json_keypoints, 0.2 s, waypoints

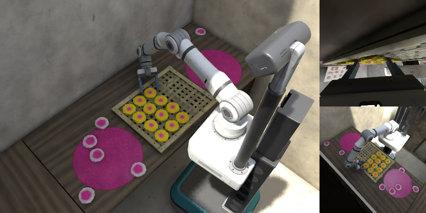R 561 -12 42, -64 56 -53, -65 -76 -1, 81. Base. Camera -155 822 1360, 36 -47 -80, -79 -62 1
{"arm": {"points": [637.6, -78.8, 106.4, 594.1, 26.2, 42.9, 528.3, -50.1, 41.8]}, "base": [0.0, 0.0, 0.000]}

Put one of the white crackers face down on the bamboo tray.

{"arm": {"points": [632.9, -79.0, 115.4, 593.5, 27.0, 51.1, 525.8, -47.5, 48.5]}, "base": [0.1, 0.0, 0.000]}
